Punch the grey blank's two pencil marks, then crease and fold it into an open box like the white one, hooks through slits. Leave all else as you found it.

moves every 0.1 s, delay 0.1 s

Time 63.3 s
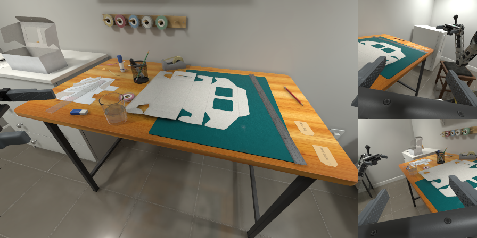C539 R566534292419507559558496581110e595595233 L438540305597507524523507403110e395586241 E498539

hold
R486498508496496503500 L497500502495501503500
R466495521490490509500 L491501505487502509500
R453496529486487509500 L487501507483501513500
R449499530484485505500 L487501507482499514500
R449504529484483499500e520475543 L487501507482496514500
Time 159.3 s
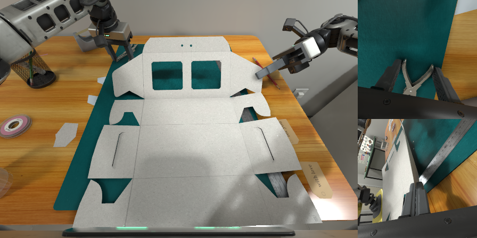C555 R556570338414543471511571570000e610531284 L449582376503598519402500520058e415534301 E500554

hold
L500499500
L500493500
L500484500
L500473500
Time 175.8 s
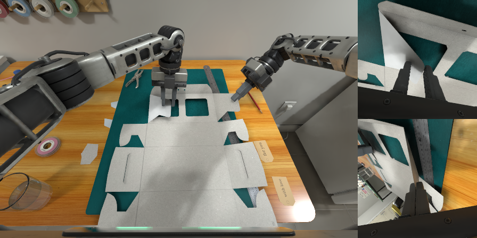C555 R548599341437566459569572511000e592535298 L489604341493596472600508503024e442548305 E500554

L479479496500502482500e452507492
L474481497501503478500
L471484497502503477500
L468489498502502477500
L467496498503502477500
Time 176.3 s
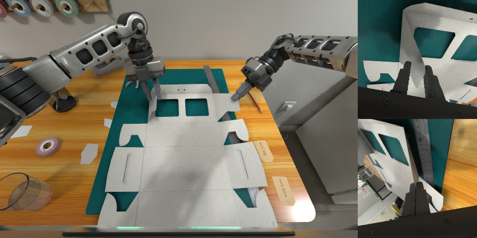C555 R548599341437566459569572510000e592535298 L476594340525593474596474498024e415552297 E500554

L467503499503502477500
L468508500503502477500
L473513502503501477500
L479514502503501479476
L490508501502501487500
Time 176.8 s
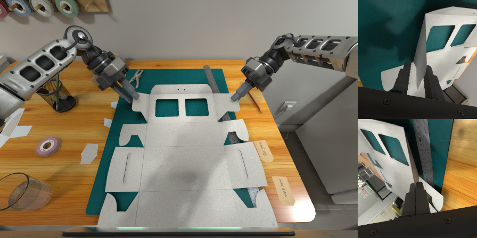C555 R548599341437566459569572511000e592535298 L460598340562576478576436493024e400559283 E500554

L499500500
L502498500500500500500
hold
hold
R498498500500500499524
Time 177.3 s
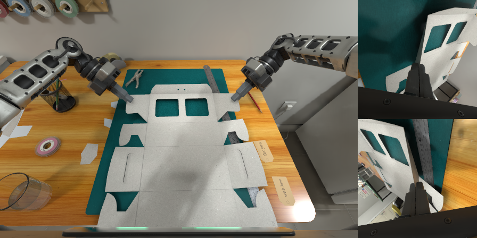C555 R548599341437566459569572511000e592535298 L459599340567571479571430492000e400560283 E500554

R493494499501500497500
R483488498502502489500
R473483497502504481500
R468486497503504478500
R467494498503504478500e476468511
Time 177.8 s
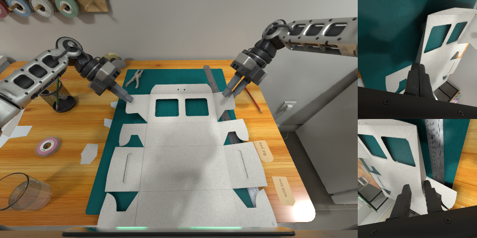C555 R538593340454581464585552509024e592523299 L459598340567571479571430492000e400560283 E500554

R467502500503505478500
R468507501503505477500e460484514
R470514501503504477500e457498514
R473520503503503477500e453509513
R478526503501503477500e449517510
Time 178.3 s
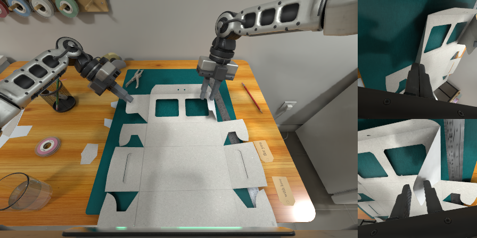C555 R521599341490595471599511504024e569517306 L459599340567571479571431492000e400560283 E500554

R482526503501503479500e450522507
R489517502501502487500
R497505500
R506495500
R512489499500500502500
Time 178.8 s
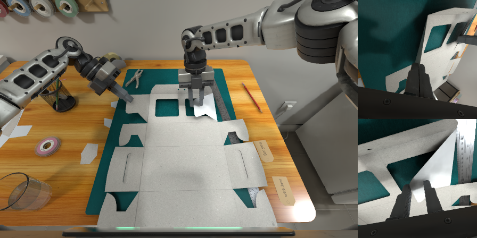C555 R517605341509596472600491501024e556522308 L459598340567571479571430492000e400560283 E500554

R517483499499499510500e537490496
R523479498499497518500
R527480498499497522500 L500500500500500500500
R529484498498497523500
R531490499497496523500
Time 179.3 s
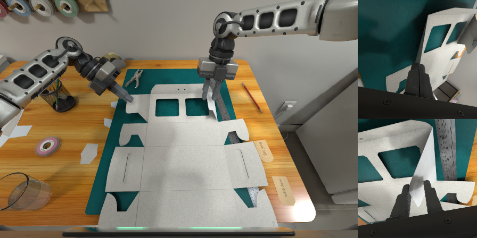C555 R529595340480594470597522505024e582519303 L459598340567571478571430492000e400560283 E500554

R533496500497496523500
R533503501497496523500
R532509502497496523500
R527513502497495522500
R521514502497495520476
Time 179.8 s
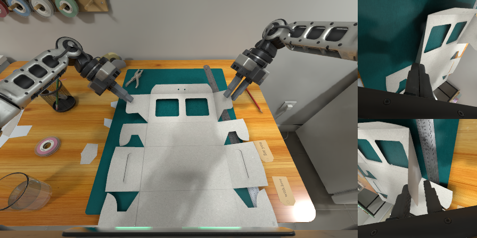C555 R546597341446575463578561510024e595532296 L459598340567571479571430492000e400560283 E500554

R510507501498497513500
R501500500
R499499500
hold
hold
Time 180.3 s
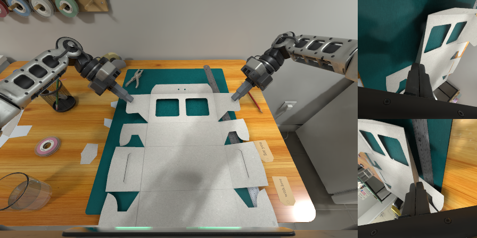C555 R548599341438568460570570511000e594537296 L459598340567571479571430492000e400560283 E500554

R501491496510499501500 L500490496509501499500
R503482491519499503500 L500480492519501497500
R503476488524499504500 L500475489524502496500
R503479487528497506500 L498478488527504495500
R504481487532495509500e538492455 L496481486531505493500
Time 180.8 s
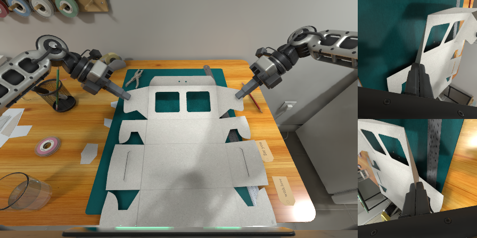C555 R550590337434574483566567536000e612530282 L458589336571571501567434466000e389559270 E500554

R504484486533493509500e532495455 L496484485534507492500
R504487487534491509500 L496487485534509492500
R504493489533488509500 L496493488532512492500
R505498491532486509500 L495498491532515492500
R504502493531484507500 L495503493531517494500
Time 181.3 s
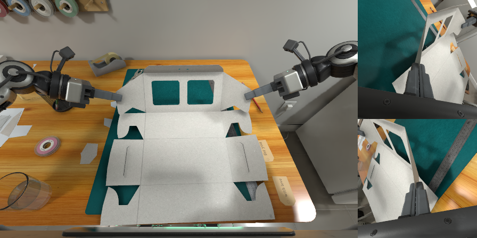C555 R552585331421560513544540580000e625531261 L456584329584548526547461421000e379558249 E500554

R503503495531482505500 L496504495531518496500e510522487
R503504497532481503500 L497504496531519498500
R502506498532481501500 L498505497531519500500
R501508499531480498500 L499508499531520502500
R500509500530479496500 L499509500530521504500
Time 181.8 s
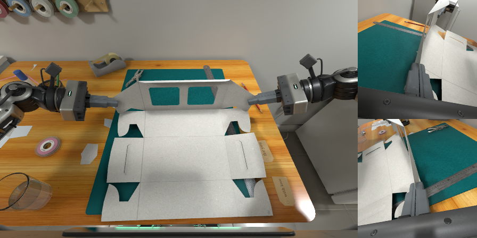C555 R554587329413546516512487599000e626536257 L453587327593531518515513402000e385569247 E500554

R499510500530479494500 L500509500530520507500
R498510500531480492500 L502509500530519509500
R497510499531482490500 L503511499530518511500
R496512498531484488500 L504512498530517513500
R495513497531486486500 L504513497530515515500
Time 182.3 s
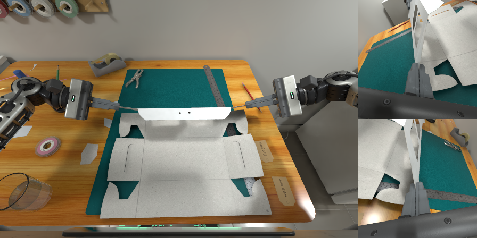C555 R553593328415550513474438574000e625540258 L454592326591540506477563426000e390573252 E500554

R495513496531487485500 L505514495530513516500
R494514494532489485500e504494491 L506515493530510516500
R494514493531492486500 L506515493530508515500
R496509495521496491500 L504509495520505510500
L502504498
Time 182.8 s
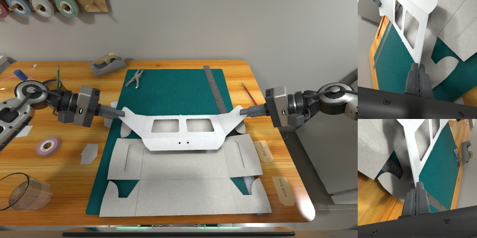C555 R551599326425560528447420528000e627538254 L456599323580558516448580471000e387572247 E500554

L501501500
hold
R499500500
hold
R499500500499500500500 L501499500499500499500
R501495504489502505500 L499495504488497494500
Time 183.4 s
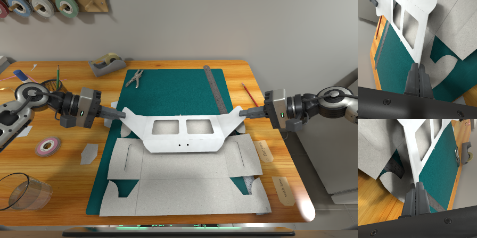C555 R551599326425560528447420528000e627538253 L456599323580558516447580471000e387572247 E500554

R503489507476505511500 L497489508476494488500
R503487509471509513500 L496487509471492486500
R503487507470511514500 L496487507470489486500
R503487505471513513500 L497487505470487486500
R501488504471515511500 L498488504471485487500
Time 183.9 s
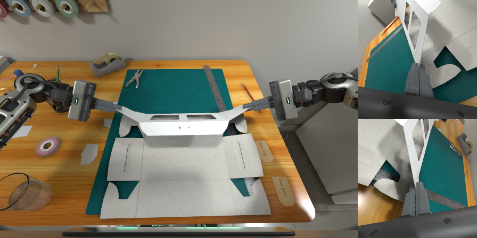C555 R553593329415552512472437572000e624540259 L454592327591542505474564427000e390572253 E500554

R501490503471516510500 L499490503471484489500
R500492502471518509500 L500492502471483490500
R499492501472519506500 L501492501471481492500
R498491500472519504500 L502492500471481495500
R497492502472520502500e503489497 L503493500471481497500
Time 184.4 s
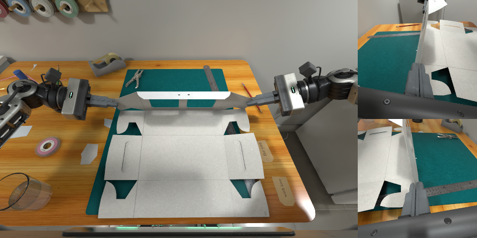C555 R554588330413547514506483598000e625538258 L453587328594531516511518402000e386570249 E500554

R496495503471520501500e502490499 L504496501471481499500
R496498505471520498500e500492503 L505499501470483501500
R495502505470520496500e498492508 L506502502470484503500
R494504507470519495500e496491513 L507503504470485505500
R494504507471516493500 L506504506470485506500
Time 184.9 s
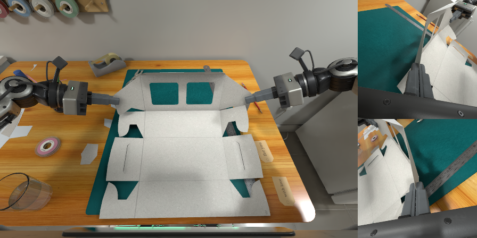C555 R552588332420558514540535585000e624533262 L454586330585546526544466417000e380561249 E500554

R495506510470512493500 L505507509468489506500
R496510513468508494500 L504511513467493505500
R497515516467505496500 L503516516466496503500
R498518517467503497500 L501518517466498502500
R498518515470502497500 L501518515469498502500
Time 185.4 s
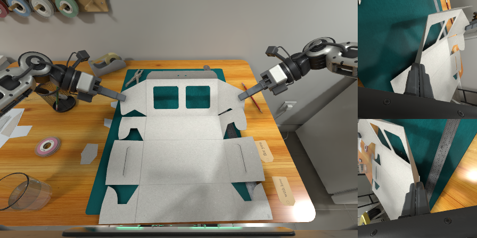C555 R550594338428567485555570545000e612533282 L456593337578562503557431456000e389561268 E500554

R498517513473502497500 L501518512473499502500
R498515510478501497500 L501516510477499502500
R499509506488501499500 L501509506486499501500
R499504502496501500500
R500501500 L501500499
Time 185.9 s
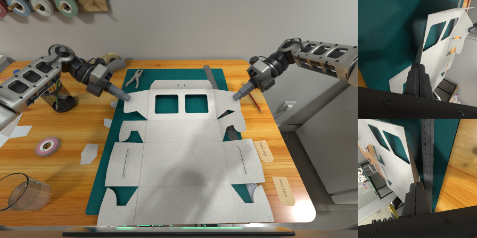C555 R550599342430561464559579520000e595540295 L456599342576562483560422481000e399561280 E500554

hold
R498500500499500499500 L500501500498500500500
R492497499491501495500 L496502499490499503500
R486490499485501492500 L494503498484498506500
R485473500490500493500 L495503498489498504500
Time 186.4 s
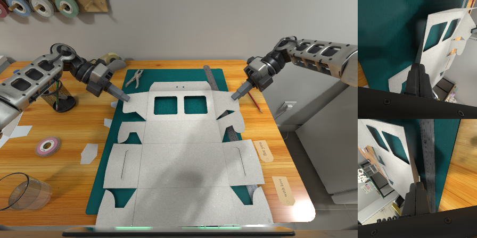C555 R547597342434561457564576510000e590539298 L455599341573564476564423492000e401560283 E500554

R487457500497499495500 L497501498496498501500
R488453500500499496500e505470502
R490465501500499498500e501477501 L501500500499499499500
R499502501500500501500 L501501500499500500500
R508536500500501504500 L501500500500501500500
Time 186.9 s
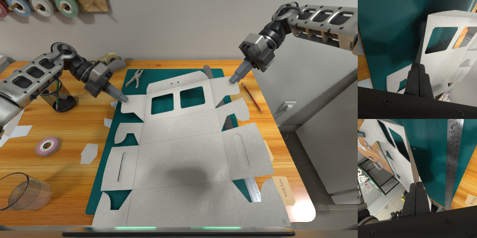C555 R543582342439564454569572509000e591529299 L454600341573564475565424496000e401560284 E500554

R512552499501502506500 L503500501500502499500
R510549499501502505500 L503500501500502499500
R505529499
R501510500 L501500500
hold
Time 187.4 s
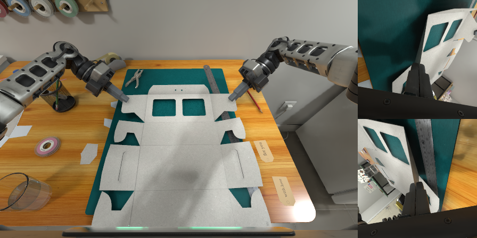C555 R546600342434561455565576508000e588541299 L455600341572564474565424494000e402559285 E500554

R500501500
hold
hold
R500501500500500501522 L501500500500500500523
hold
L500500500
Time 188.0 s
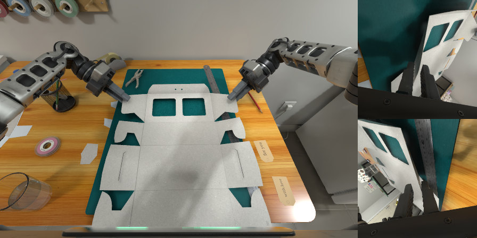C555 R546600342434560455564576508022e587541299 L455600341572564474565424494023e402559285 E500554

hold
R500500500500501500520 L499500500499500499519
R501499501 L498499500
R504496503 L496496501500500500500
R509490507 L490490504
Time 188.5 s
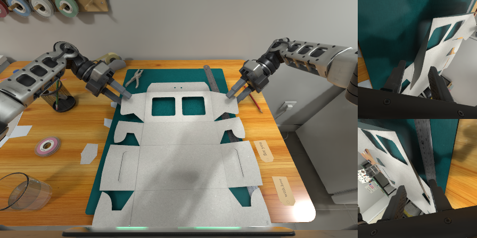C555 R547600342433560456564576507042e587541299 L454599341573563473564424495042e402559285 E500554

R515485505499500502494 L484485501500500500494
R518483485493501510500 L482487484497499499500
R519486467490504516500 L483492467494498498500
R518494465495507512500 L486498465493499498500
R515500471502509505500 L489502471494500498500
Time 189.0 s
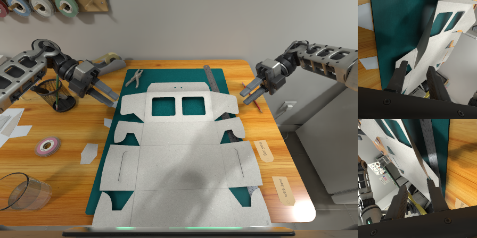C555 R556593334422544456551586497036e600541291 L445594331574560471563422501036e392558276 E500554

R513503475505510501500e543487463 L490504474494500498500
R509502484 L493503483
R503501494501502500500
R500501500 L500501500
hold
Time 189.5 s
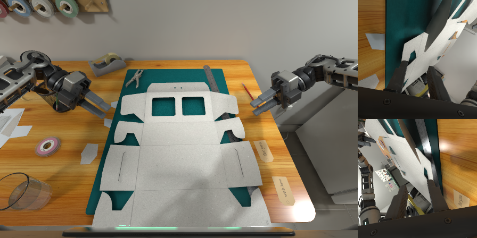C555 R560594326418546465550587496036e612538281 L443595324575557468562421505036e389558271 E500554

hold
hold
R494513499 L504512499
R489526497 L507523497500499500500
R487527497 L509527496
